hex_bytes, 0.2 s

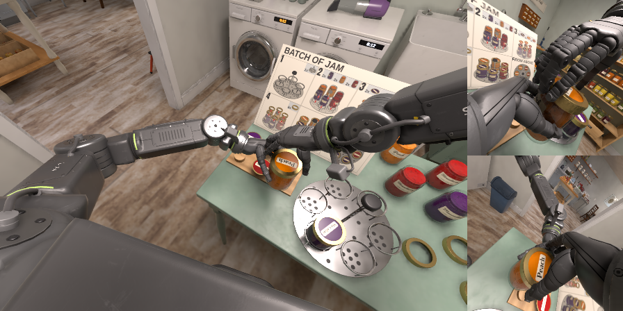R 121 385 252, -1 100 0, -80 0 60, 81, tips 12 -10 103, 17 89 104, 4 89 105, -10 90 103, -24 88 86. L 122 442 261, 50 34 -80, -85 0 -53, 65, tips 11 1 105, 18 -78 107, 3 -76 106, -11 -75 102, -23 -77 91. Base. Camera 600, 0 82 57, 100 0 0

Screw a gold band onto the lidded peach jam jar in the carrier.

8008008008008008000008008008008008008008008008008008008008008008008008008008008008006048008008008008008008008008007FF7F1800800800800800800800
